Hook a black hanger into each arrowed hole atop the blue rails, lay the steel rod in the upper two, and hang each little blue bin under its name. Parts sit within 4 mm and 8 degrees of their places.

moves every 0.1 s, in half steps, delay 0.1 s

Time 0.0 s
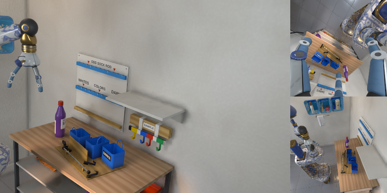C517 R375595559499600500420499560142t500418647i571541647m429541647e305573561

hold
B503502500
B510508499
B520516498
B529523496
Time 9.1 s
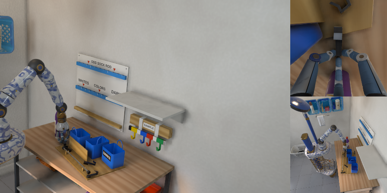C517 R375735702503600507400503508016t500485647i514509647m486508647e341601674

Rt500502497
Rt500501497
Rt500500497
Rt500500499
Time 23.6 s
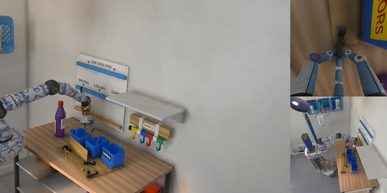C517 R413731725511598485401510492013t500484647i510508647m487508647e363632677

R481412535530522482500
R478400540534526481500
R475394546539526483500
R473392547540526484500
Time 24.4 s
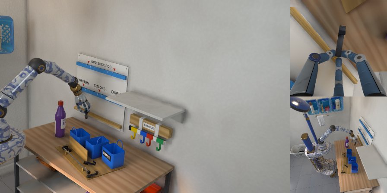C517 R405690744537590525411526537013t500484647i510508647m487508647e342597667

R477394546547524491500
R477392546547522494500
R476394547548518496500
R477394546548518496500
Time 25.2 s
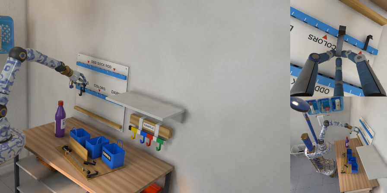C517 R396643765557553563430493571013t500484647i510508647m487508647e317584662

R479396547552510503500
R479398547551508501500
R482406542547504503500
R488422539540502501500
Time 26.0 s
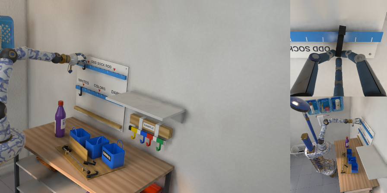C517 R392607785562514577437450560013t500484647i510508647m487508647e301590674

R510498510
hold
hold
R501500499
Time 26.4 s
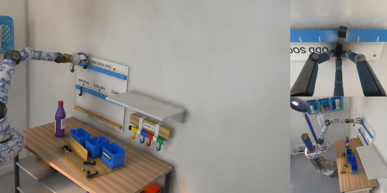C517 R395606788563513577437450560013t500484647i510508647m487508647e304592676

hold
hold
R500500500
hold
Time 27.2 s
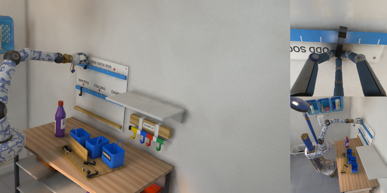C517 R395607788564513576435457562013t500484647i510508647m487508647e304593677

R500520503493500490500
R501520499
R499518499500502500500
hold
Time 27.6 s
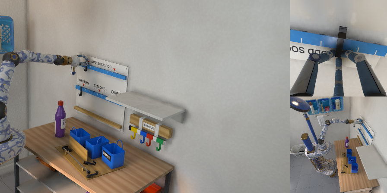C517 R395611789565513575432466565013t500484647i510508647m487508647e300596681

R500504500
Rt500501499i502496500
Rt500501498i503494500
Rt500502497i504493500
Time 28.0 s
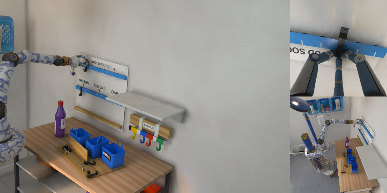C517 R394612789566513574433465565014t500483647i509508647m487508647e299597682

Rt500505497
Rt500507497
Rt500509497
Rt500507498i502497500
Rt500502499i501498500
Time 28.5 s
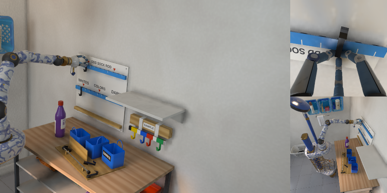C517 R394612789566513574433465565014t500483646i509508647m487508647e299597682

R500500500t500498500i500499500m499500500
R499498501t500497500i502500500m499501500
R497496497t500497500m498501500
R485494481t500497499i503501500m497502500
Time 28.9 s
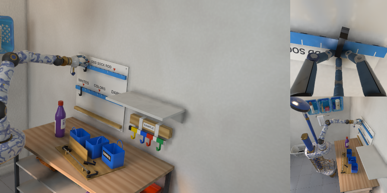C517 R394612789566513574433465565016t500481647i509509647m486508647e299597681

R474492464500500503500t500495500i507503500m494503500
R476500446505502514500i509503500
R489514430510506531500t500499500
R506532422518510551500
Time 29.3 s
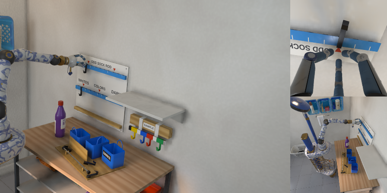C517 R390611782565514574434462565026t500476647i515511646m482511647e294592676

R519546418524512566500
R528552416523516571500
R529550415525518573500
R526550414523522571500
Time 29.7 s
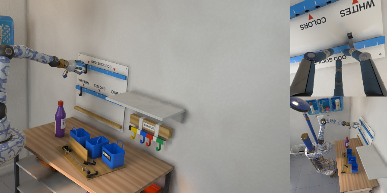C517 R393621764563530572465428561030t500477646i519512647m480512647e302581660

R524550414522528570500
R524550417518532568500
R524550417516536567500
R528550416515538566500
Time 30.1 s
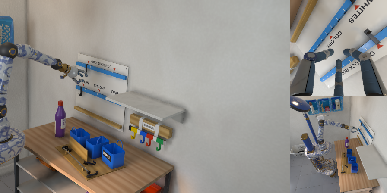C517 R398633746557549567519414547030t500477646i520512647m480512647e314576644

R526554417514540564500
R529554417514542564500
R531554416514544564500
R532554415512546563500
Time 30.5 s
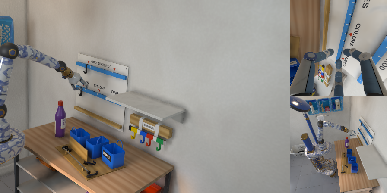C517 R403644728548566558568431523030t500477646i520512647m480512647e318575638

R531554413510548560500
R531556413508552558500
R531556413505556555500e528510518
R531556413501558554500
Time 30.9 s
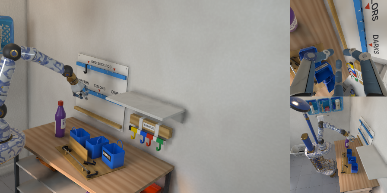C517 R409656709534580550594468488030t500477646i520512647m480512647e323576638

R529556415499558551500
R531556413496560548500
R529556415494562547500
R529554417492564546500
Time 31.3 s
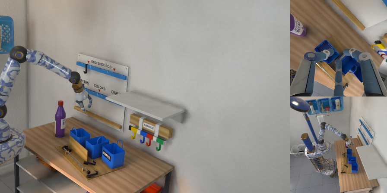C517 R415669690521590538585503447030t500477646i520512647m480512647e330579642

R529554417489564544500
R529554417487562542500
R531554416487564542500
R531554416485566539500
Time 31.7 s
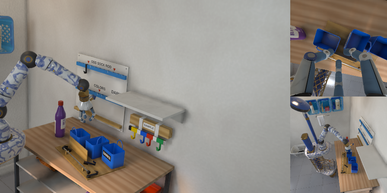C517 R420680671504597526546521414030t500477646i520512647m480512647e343587648

R531556416482566536500
R528556416478566532500
R528556416474568530500
R529554417470568526500
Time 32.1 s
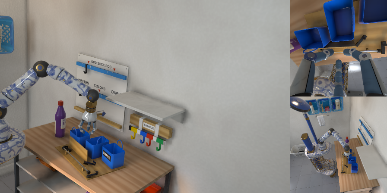C517 R426692652487598515494515401030t500477646i520512647m480512647e359600651

R528556422467564523500
R517570437471554519500
R507586455477542516500
R495586480486524508500
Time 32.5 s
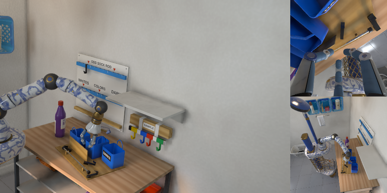C517 R430705636472596503449488415030t500477646i520512647m480512647e373617650

R487574501
R486552511
R490534510501500499500
R496516504
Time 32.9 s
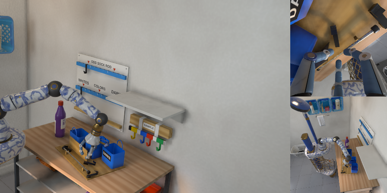C517 R428721634469595500441481422030t500477646i520512647m480512647e376627652

R499504501500500500500
hold
hold
hold
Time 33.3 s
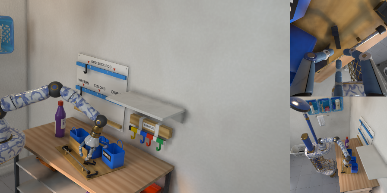C517 R428723635469595501441481422030t500477646i520512647m480512647e377627652

hold
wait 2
R496514498500498500500
R493528498499498499500
R492532500499498499500
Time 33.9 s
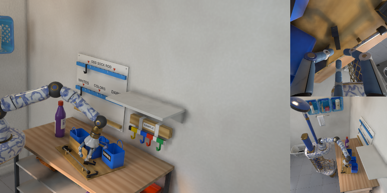C517 R427725634469595500441481421030t500477646i520512647m480512647e377628652

R490530501
R490526498
R492520500
R496510501
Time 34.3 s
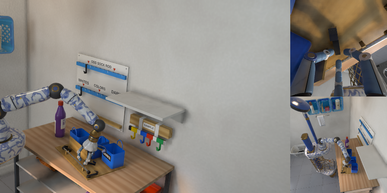C517 R426731634469595500442481421030t500478646i520512647m480512647e377630653

R497504503t500499501
hold
hold
hold
Ri496497501m504497501
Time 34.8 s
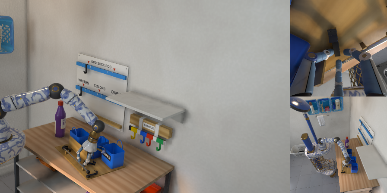C517 R425732634469595500442481421030t500478647i520512647m480512647e377630654

Rt500505501
Rm505497500
Ri495497500m504498499
Ri494497499
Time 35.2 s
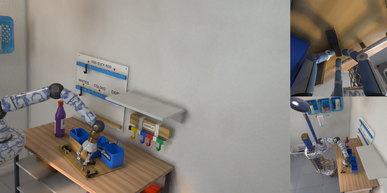C517 R425732634469595500442481421021t500482648i516509648m484509647e377630654

Ri495497499
Rt500502501i494496498
Rt500503501i494495498
Ri494494497
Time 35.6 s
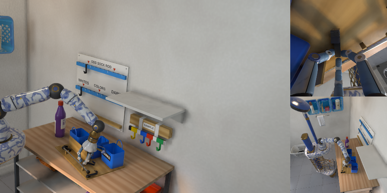C517 R425732634469595500442481421016t500482649i511507647m486508647e377630654

Rt500503499i494493497
Ri496493496
Ri498493497
R500498500
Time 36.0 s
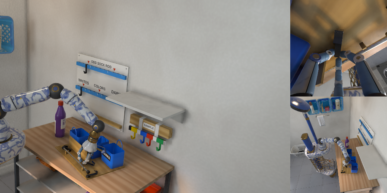C517 R425732634469595500442481421014t500482649i508506646m486508647e377630654

R501482499
R503462497
R510440493
R514426489500498500500
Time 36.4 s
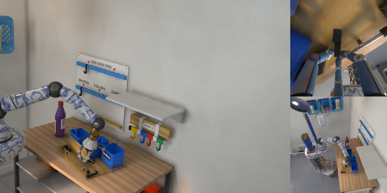C517 R426727634469595500442481421015t500481649i509505646m486508647e376628653

R514418489506490497500e488464490
R511416495513478493500
R503420506522462485500
R495426513529446481500
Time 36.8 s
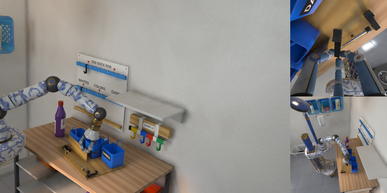C517 R429709633474596503451489414015t500481649i509505646m486508647e373619651

R491430520532438478500
R492432524532438475500
R493426534529438473500
R495418544524436470500
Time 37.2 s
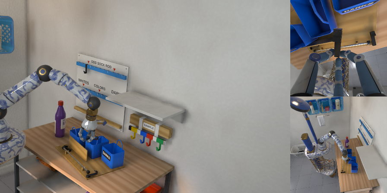C517 R428694638487598517494516401015t500481649i509505646m486508647e364603645

R498410557519438465500
R502404567515440461500
R504400571514440459500
R504400571513440458500
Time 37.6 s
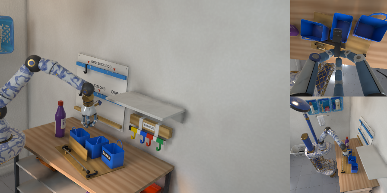C517 R428675651504596527544523413015t500481649i509505646m486508647e350589641

R505400569513440458500
R505400569511442456500
R505400569510444455500
R505402572507444455500
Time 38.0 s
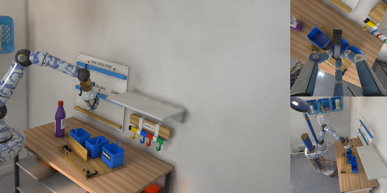C517 R430653666520589540582507443015t500481649i509505646m486508647e339582637

R506402574503446453500
R506404574500448450500
R506404574500450448500
R506402574497452445500
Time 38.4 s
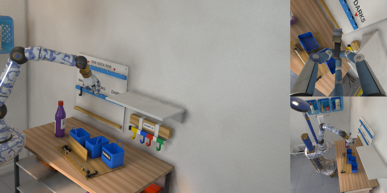C517 R432631683532580551595475480015t500481649i509505646m486508647e332579635

R509404574495456442500
R509406577493458440500
R509406577493458440500
R509406577492460439500
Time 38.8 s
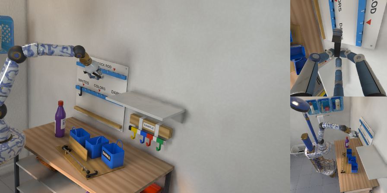C517 R435610699544566561577437512015t500481649i509505646m486508647e330578635

R509406577490462437500
R509408577489462436500
R512412574491464435500
R514420570489468433500
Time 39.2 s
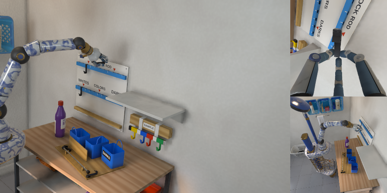C517 R437590716552549570534413536015t500481649i509505646m486508647e332579638

R514434564485474432500
R514450561482478432500
R515460557482484429500
R517472553482486429500
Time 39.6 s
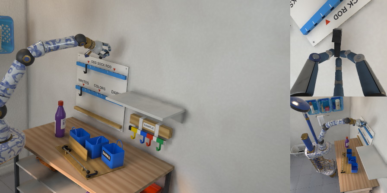C517 R441576730558531576481415549015t500481649i509505646m486508647e337582643

R514504547483488436500
R513540540486492447500
R508582523492496469500
R504610507497498489500e534504446
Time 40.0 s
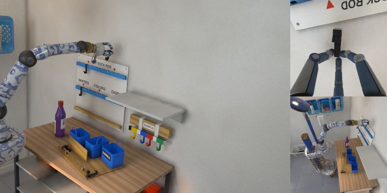C517 R444579740562514578445437555015t500481649i509505646m486508647e340584643

R501608499e554518435
R499592501e579538426
R500570506499498499500e582552436
R509542516e564548472
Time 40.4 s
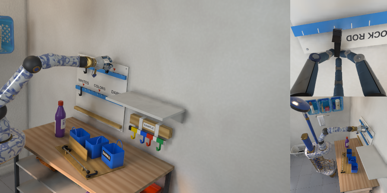C517 R444601740562513577444439556015t500481649i509505646m486508647e352588630

R515528527e539534510
R515514530e515518527
R512502519e502506526
Re498500513
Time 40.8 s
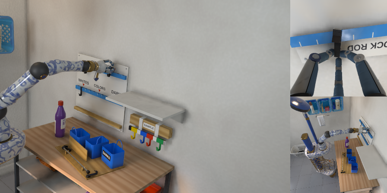C517 R447607745561513578443439555015t500481649i509505646m486508647e361596629

R501496501
hold
hold
hold
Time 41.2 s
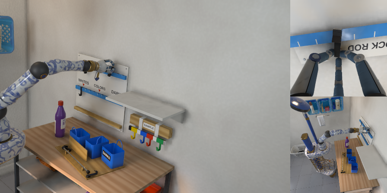C517 R448606745561513578443439555015t500481649i509505646m486508647e361596631

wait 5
R497508500492502488500e504504496
R494514500484502477500
R496516501484502477500
R497516500486502483500
